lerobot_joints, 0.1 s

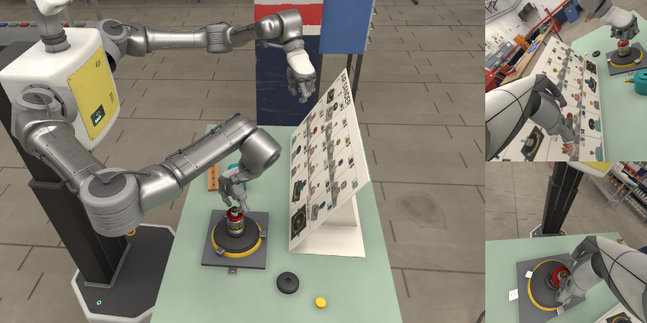R joints 73 58 -68 99 114 -92 -81, 578 -246 136, 7 -24 -97, -75 63 -21, 14, tips 16 29 122, 17 73 124, 7 47 80, -11 43 71. L joints 65 44 -37 92 79 -79 -5, 731 139 254, 0 0 -100, -54 84 0, 15, tips 16 -29 122, 18 -72 124, 7 -47 80, -11 -44 71. Torso joints 777. Base. Camera 729 -917 910, -13 74 -66, 99 14 -4
{"right_j1.pos": 73.3, "right_j2.pos": 58.0, "right_j3.pos": -67.8, "right_j4.pos": 99.4, "right_j5.pos": 114.5, "right_j6.pos": -92.2, "right_j7.pos": -80.5, "right_grip.pos": 14, "right_thumb_x.pos": 16.2, "right_thumb_y.pos": 29.2, "right_thumb_z.pos": 121.9, "right_index_x.pos": 17.5, "right_index_y.pos": 72.7, "right_index_z.pos": 123.8, "right_middle_x.pos": 6.8, "right_middle_y.pos": 46.7, "right_middle_z.pos": 80.0, "right_ring_x.pos": -10.7, "right_ring_y.pos": 43.2, "right_ring_z.pos": 71.0, "left_j1.pos": 65.5, "left_j2.pos": 43.7, "left_j3.pos": -36.8, "left_j4.pos": 91.9, "left_j5.pos": 79.3, "left_j6.pos": -79.0, "left_j7.pos": -4.5, "left_grip.pos": 14, "left_thumb_x.pos": 16.1, "left_thumb_y.pos": -28.7, "left_thumb_z.pos": 121.8, "left_index_x.pos": 17.9, "left_index_y.pos": -72.4, "left_index_z.pos": 123.9, "left_middle_x.pos": 6.9, "left_middle_y.pos": -46.7, "left_middle_z.pos": 80.0, "left_ring_x.pos": -10.8, "left_ring_y.pos": -43.7, "left_ring_z.pos": 71.3, "t1.pos": 777.4, "forward.pos": 0.0, "left.pos": 0.0, "turn_left.pos": 0.0}

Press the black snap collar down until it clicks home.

{"right_j1.pos": 73.0, "right_j2.pos": 58.1, "right_j3.pos": -67.2, "right_j4.pos": 98.7, "right_j5.pos": 115.4, "right_j6.pos": -92.3, "right_j7.pos": -81.6, "right_grip.pos": 14, "right_thumb_x.pos": 16.1, "right_thumb_y.pos": 29.2, "right_thumb_z.pos": 121.8, "right_index_x.pos": 17.5, "right_index_y.pos": 72.3, "right_index_z.pos": 123.8, "right_middle_x.pos": 6.7, "right_middle_y.pos": 46.8, "right_middle_z.pos": 80.2, "right_ring_x.pos": -10.8, "right_ring_y.pos": 43.6, "right_ring_z.pos": 70.5, "left_j1.pos": 65.5, "left_j2.pos": 43.7, "left_j3.pos": -36.9, "left_j4.pos": 91.9, "left_j5.pos": 79.3, "left_j6.pos": -79.0, "left_j7.pos": -4.5, "left_grip.pos": 14, "left_thumb_x.pos": 16.2, "left_thumb_y.pos": -28.6, "left_thumb_z.pos": 121.8, "left_index_x.pos": 17.9, "left_index_y.pos": -72.4, "left_index_z.pos": 123.9, "left_middle_x.pos": 6.9, "left_middle_y.pos": -46.8, "left_middle_z.pos": 80.2, "left_ring_x.pos": -10.9, "left_ring_y.pos": -43.9, "left_ring_z.pos": 71.0, "t1.pos": 777.4, "forward.pos": 0.2, "left.pos": -0.1, "turn_left.pos": 0.0}
